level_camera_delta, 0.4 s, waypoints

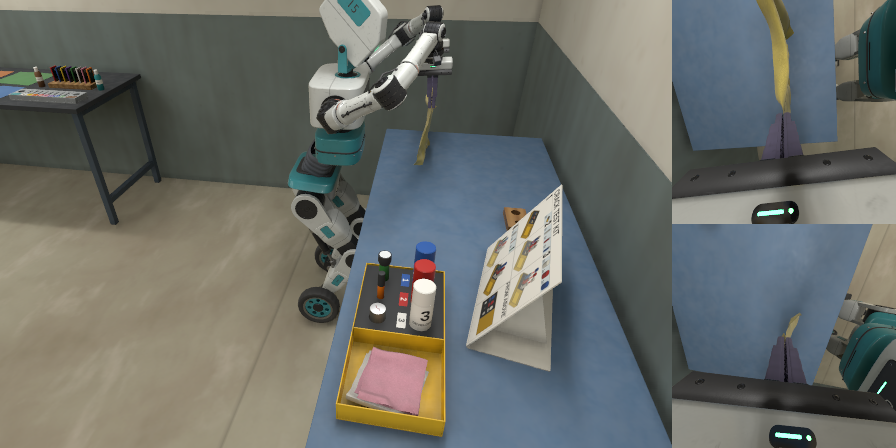R 344 595 1630, 9 99 11, -98 7 18, 2. L 385 595 1873, 5 99 -14, -98 8 16, 2. Base. Camera 888, -1 57 82, 100 1 0

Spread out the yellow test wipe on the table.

R449481509501499504498 L450481510501501504498 B500500500
